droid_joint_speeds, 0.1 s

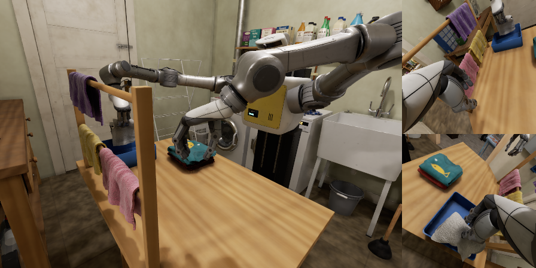R joints 78 62 -61 69 113 -89 -65, 707 -382 969, 0 -21 -98, 0 98 -21, 8, tips 15 31 135, 27 55 136, 6 56 137, -12 53 132. L joints 112 63 -108 91 130 -35 -17, 739 193 1044, 5 -7 -100, -63 77 -9, 34, tips 14 -26 134, 25 -76 135, 7 -76 135, -12 -77 131. Torso joints 631. Base. Camera 1026 521 1252, -63 -69 -34, -75 66 4

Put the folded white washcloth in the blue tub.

[-0.26, -0.03, -0.07, 0.03, 0.00, 0.27, -0.15, 1.00, 0.000, 0.000, 0.000, 0.000, 0.000, 0.000, 0.000, 0.000, 0.000, 0.000, 0.000, 0.000, -0.05, -0.01, -0.04, 0.05, -0.04, 0.10, 0.01, 0.67, 0.000, 0.000, 0.000, 0.000, 0.000, 0.000, 0.000, 0.000, 0.000, 0.000, 0.000, 0.000, 0.048, 0.000, 0.000, 0.00]
